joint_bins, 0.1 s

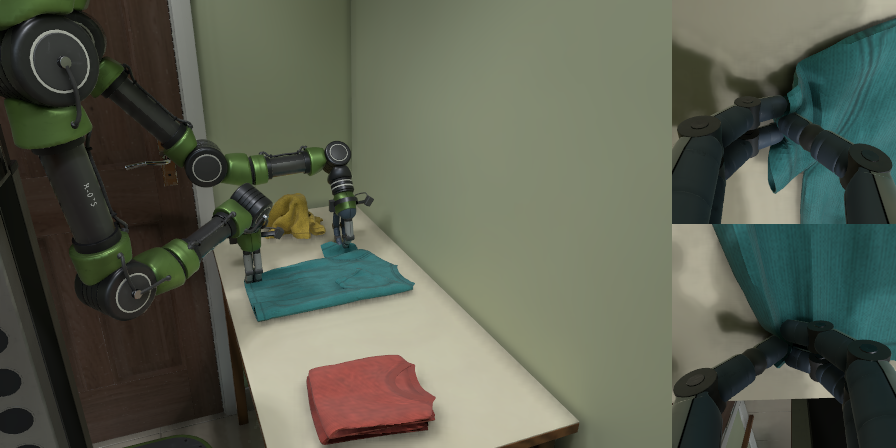R joints -38 1 101 33 -76 127, 388 97 17, 0 4 -100, 0 -100 -4, 0, tips 0 -6 142, 12 6 144, -12 7 144. L joints 2 32 59 39 -92 90, 659 173 29, 0 2 -100, 0 -100 -2, 0, tips 0 4 141, 12 -6 145, -12 -6 144. Torso joints 637. Base. Camera 236 -1054 649, 28 87 -40, 95 -32 -2

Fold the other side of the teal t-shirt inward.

131 126 130 133 129 125 0 128 128 128 128 128 128 128 128 128 125 128 133 125 126 134 0 128 128 128 128 128 128 128 128 128 128 128 128 128
